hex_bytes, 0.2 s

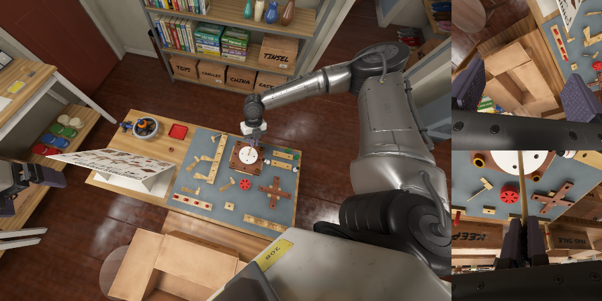R 121 604 285, 11 91 -40, 96 0 27, 7. L -416 334 37, 0 100 0, 82 0 57, 94. Base. Head -35 68. Camera 835, 0 93 38, 100 0 0

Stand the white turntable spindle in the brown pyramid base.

80A8088008097FA809FFF800800800800800800000800800800800800
